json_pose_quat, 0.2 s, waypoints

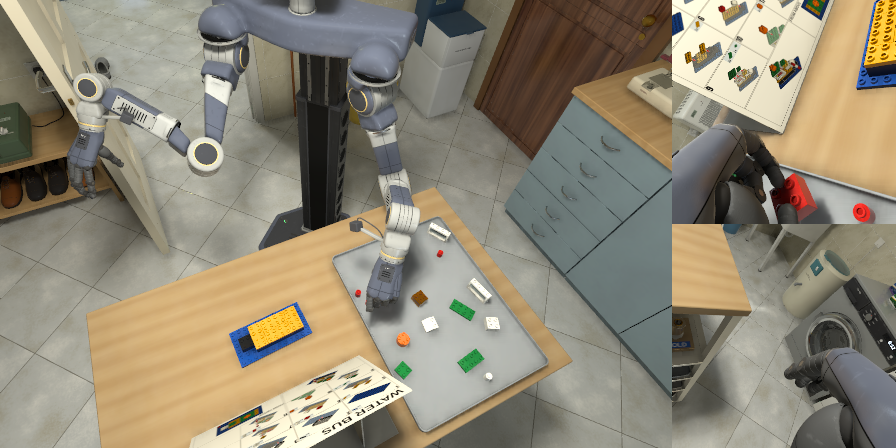R 471 -400 1041, 0 0 -100, 100 0 0, 96, tips 15 -12 123, 21 106 124, 4 106 125, -13 107 122, -28 104 102. L 480 380 929, 1 1 -100, -100 -5 -1, 8, tips 18 -31 106, 18 -63 108, 6 -44 66, -10 -42 58, -22 -41 53. Base. Camera 912 404 1845, -55 -18 -82, -36 93 4
{"right": {"position": [0.471, -0.400, 1.041], "rotation": [0.000, -0.707, -0.707, 0.002], "gripper": 0.096, "thumb": [0.015, -0.012, 0.123], "index": [0.021, 0.106, 0.124], "middle": [0.004, 0.106, 0.125], "ring": [-0.013, 0.107, 0.122], "little": [-0.028, 0.104, 0.102]}, "left": {"position": [0.480, 0.380, 0.929], "rotation": [0.007, -0.724, 0.690, 0.002], "gripper": 0.008, "thumb": [0.018, -0.031, 0.106], "index": [0.018, -0.063, 0.108], "middle": [0.006, -0.044, 0.066], "ring": [-0.010, -0.042, 0.058], "little": [-0.022, -0.041, 0.053]}, "base": [0.000, 0.000, 0.000]}

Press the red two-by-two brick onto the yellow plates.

{"right": {"rotation": [0.001, -0.707, -0.707, 0.001]}, "left": {"position": [0.509, 0.340, 0.931], "rotation": [0.005, -0.667, 0.745, -0.003], "gripper": 0.000, "thumb": [0.018, -0.034, 0.105], "index": [0.018, -0.059, 0.106], "little": [-0.021, -0.041, 0.053]}}
